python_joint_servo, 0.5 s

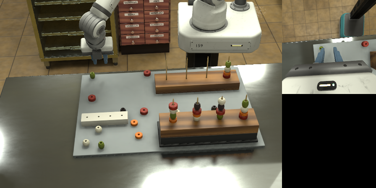R joints 46 39 91 -18 66 -41, 385 -427 998, -37 -3 -93, -9 100 1, 29. Torso joints 554. Camera 1651 -162 1930, -75 -7 -65, -6 100 -4
arm.servo_j([0.800, 0.672, 1.596, -0.321, 1.146, -0.720])
arm.gripper.move(0.029)
torso.move(0.554)

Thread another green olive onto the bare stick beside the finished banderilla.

arm.servo_j([0.846, 0.779, 1.504, -0.342, 1.115, -0.750])
